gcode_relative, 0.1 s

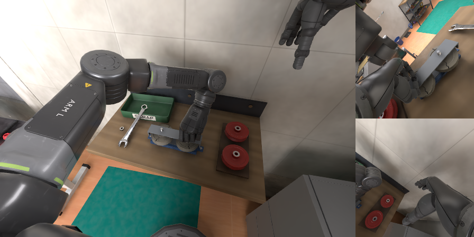R 472 -160 1264, 0 0 -100, 100 0 0, 96, tips 15 -12 123, 21 106 124, 4 106 125, -13 107 122, -28 104 102. L 423 51 943, 0 0 -100, 94 -34 0, 5, tips 17 -33 106, 18 -61 107, 7 -43 72, -10 -41 64, -21 -39 58. Base. Head 14 46. Camera 81 -3 1415, 66 18 -73, 24 -97 -2

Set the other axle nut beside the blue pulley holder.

T2 G91 G1 X0.8 Y-0.6 Z-0.4 A0.1 B-0.5 C11.0 S0.0
T2 M100 (middle) 0.1 -0.1 -2.3
T2 M100 (ring) 0.0 -0.1 -1.6
T2 M100 (little) 0.0 -0.6 -1.7
